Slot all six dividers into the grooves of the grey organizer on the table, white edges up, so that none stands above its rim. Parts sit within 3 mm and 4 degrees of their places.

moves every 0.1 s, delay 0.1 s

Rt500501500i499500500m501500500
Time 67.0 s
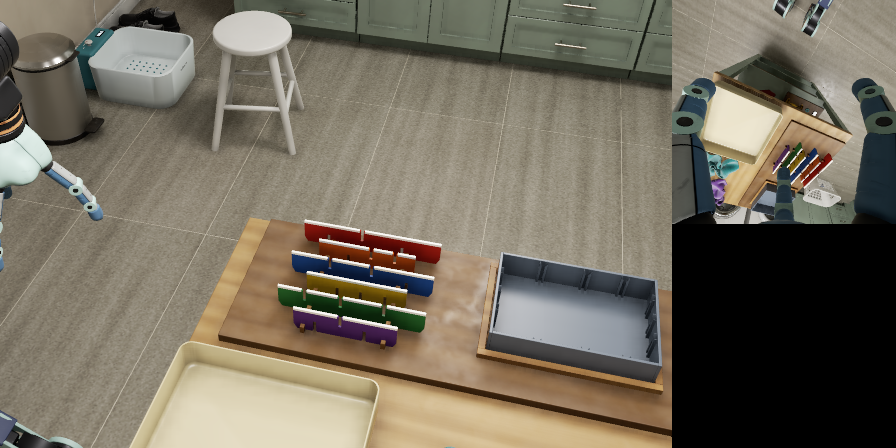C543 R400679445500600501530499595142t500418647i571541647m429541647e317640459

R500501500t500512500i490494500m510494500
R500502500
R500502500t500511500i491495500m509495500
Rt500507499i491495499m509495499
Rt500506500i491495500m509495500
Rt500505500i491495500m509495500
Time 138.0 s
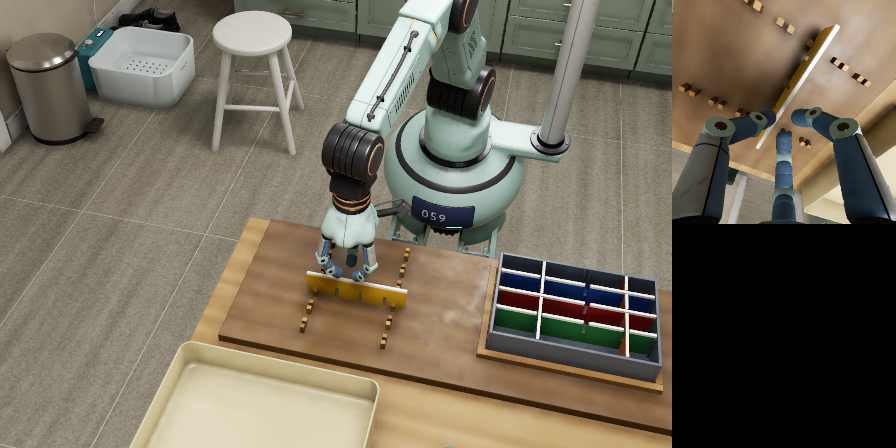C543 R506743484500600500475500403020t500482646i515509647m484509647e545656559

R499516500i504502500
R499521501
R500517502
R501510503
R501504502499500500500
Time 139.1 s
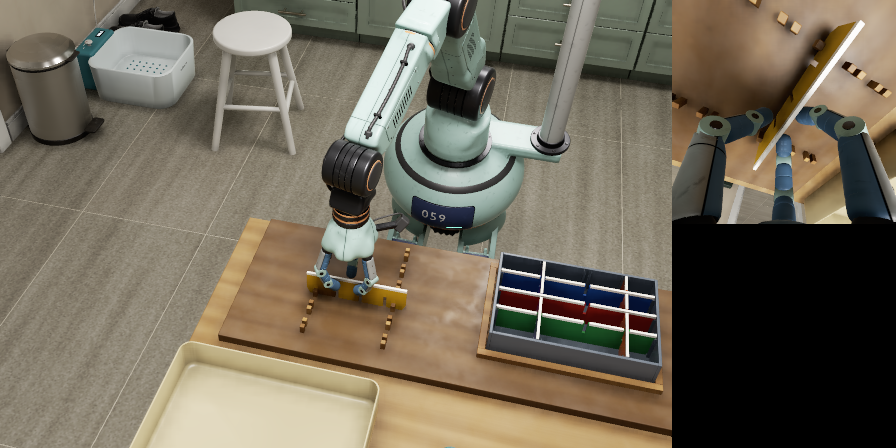C543 R506752485500600500475500403026t500479647i519511647m481510647e544657557

R500501500t500509498i495497499m505497499
hold
Rt500508496i497497499m503498498
R500500500t500511495i496496499m504496498
Rt500513494i495494499m505495498
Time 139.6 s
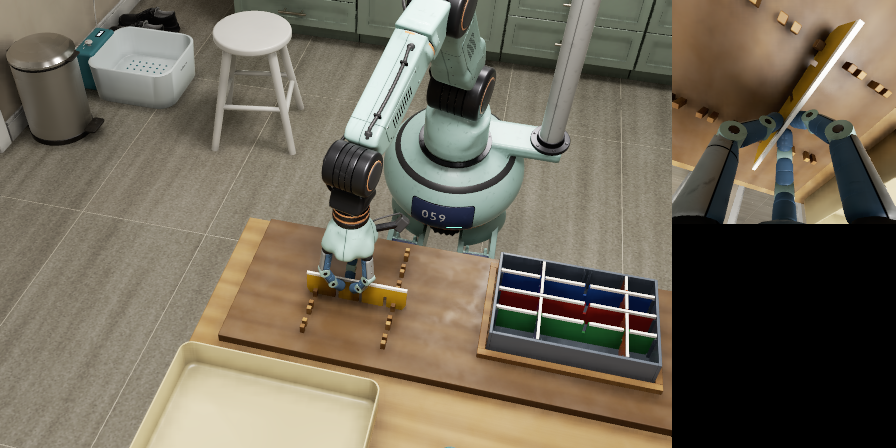C543 R506752485500600500475500403008t500491647i512508647m489508647e544657557

Rt500514493i494492498m505493497
Rt500514492i493490496m506491496
Ri493488494m506489495
hold
hold
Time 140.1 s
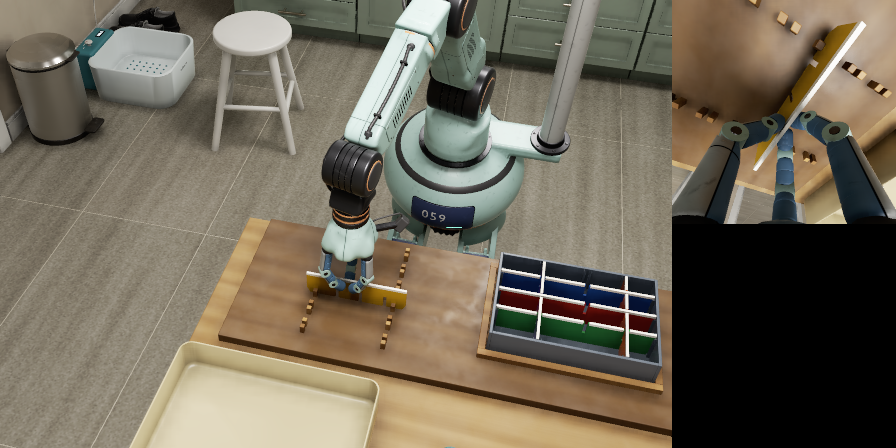C543 R506752485500600500475500403006t500493646i510508648m489508647e544657557

R500497500
R500491500500500499500
R501479500
R502469500
R510464499
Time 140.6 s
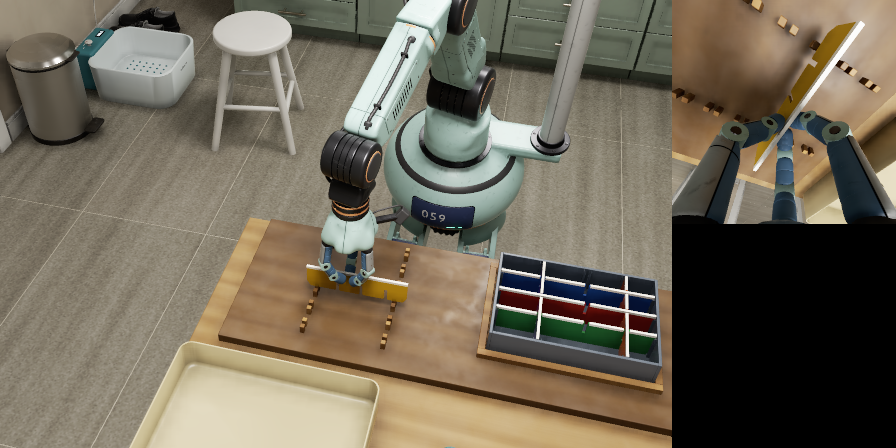C543 R506746485501600500475500403006t500493647i510507648m489507647e544656559

R520466497500499500500
R535475493500495500500
R547487490500490500500
R556495488501482500500
R559499488501475499500
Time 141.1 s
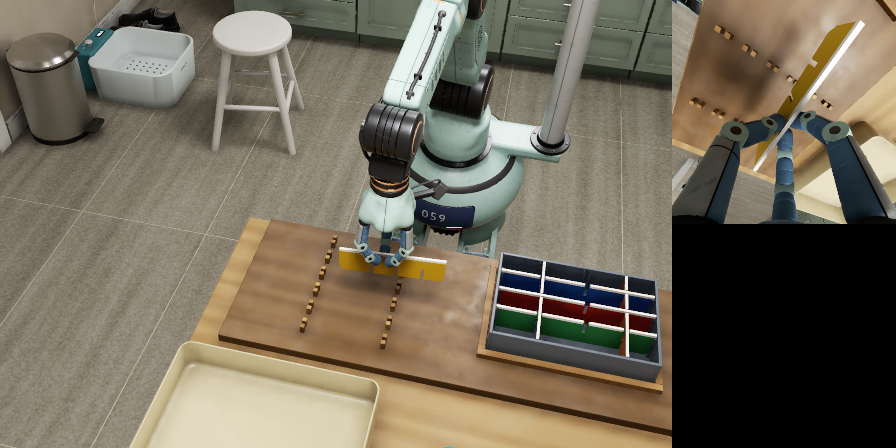C543 R523733482500600499486499401006t500493647i510507648m489507647e551652563

R561500488500470499500
R561500488500468499500
R560500488500468499500
R560500487500468499500
R561500487500468499500
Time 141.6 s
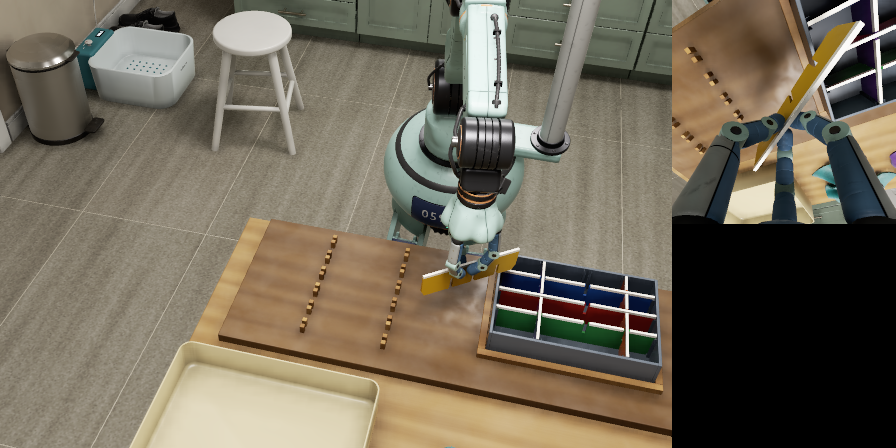C543 R556733476501600500542500409006t500493647i510507648m489507647e559652562

R561500488500468500500
R560500488500468500500
R560501488500468499500
R557503488500470499500
R552505489500473499500
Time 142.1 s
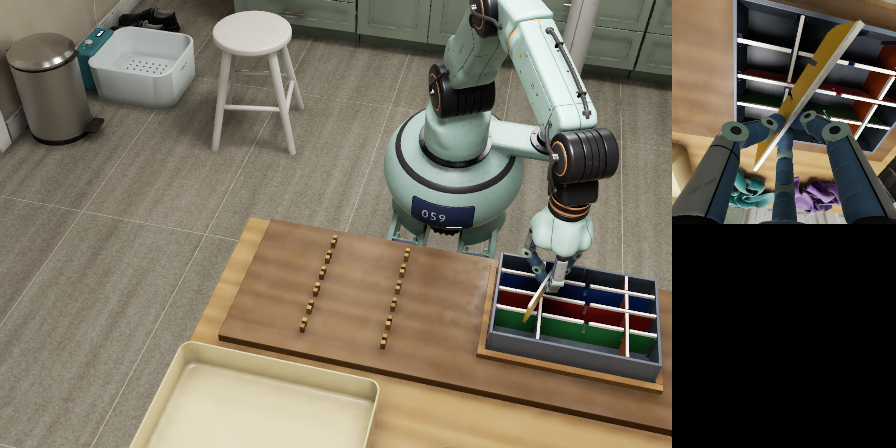C543 R589733470500600501586501449006t500493647i510507648m489507647e569656554

R540507492500479499500
R526508495500486499500
R513506497500493499500
R504504499
hold
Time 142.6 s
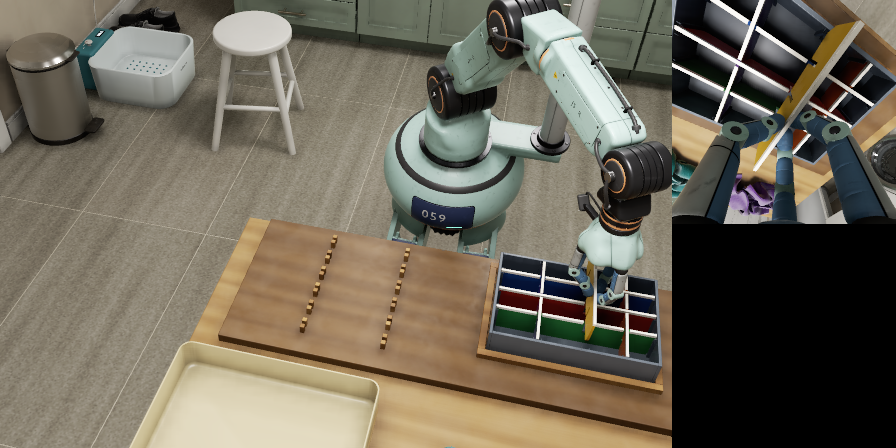C543 R605737467500600501597500476006t500493647i510507648m489507647e577662548

R499500500
hold
hold
hold
R499501499499500498500
R499502499498500495500
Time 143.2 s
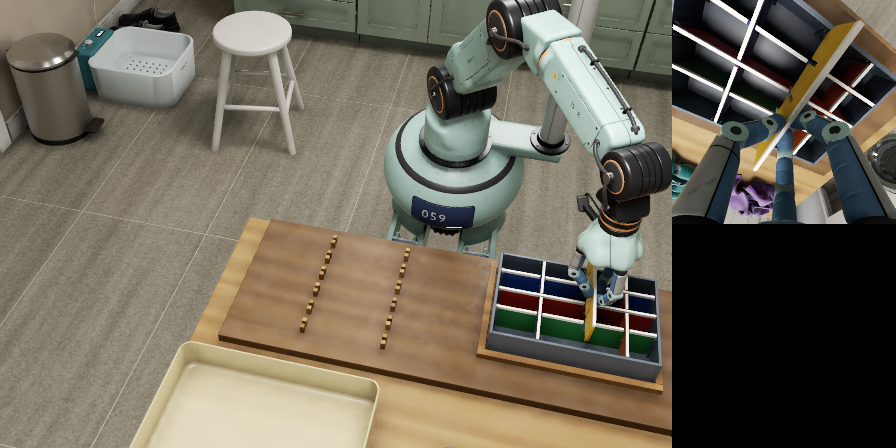C543 R605737467501600501597499476006t500493647i510507648m489507647e577662548

R499504499498501496500
R499506500
R500506500500500500500
R500506500
R500506500
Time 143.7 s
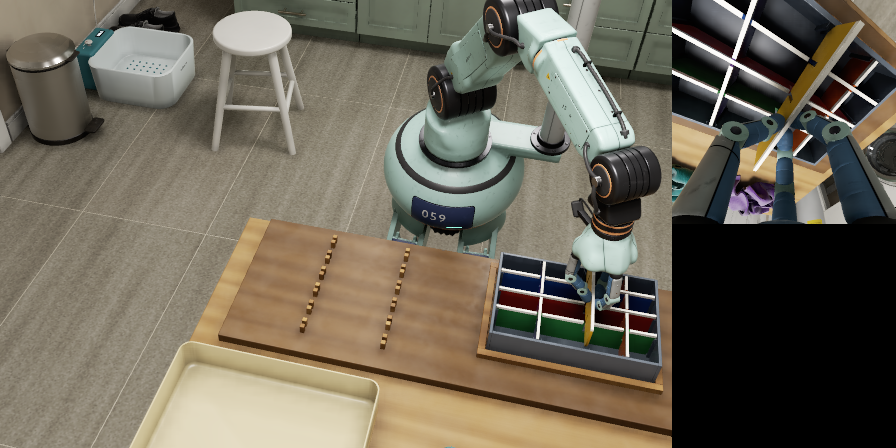C543 R605740466505600499597495475006t500493647i510507648m489507647e576661549

R500505500
R500505500
R500506500
R500506500
R500506500
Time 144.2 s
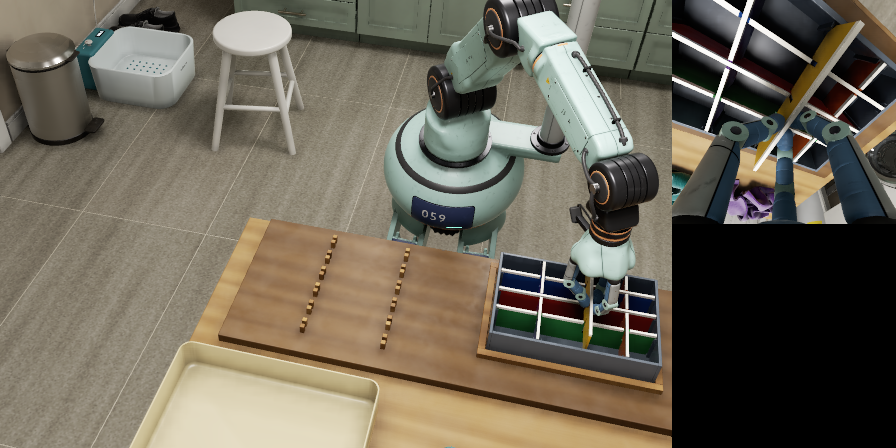C543 R605743466505600499597495475006t500493647i510507648m489507647e576661549

R500506500
R500506500
R500505500
R500505500
R500505500
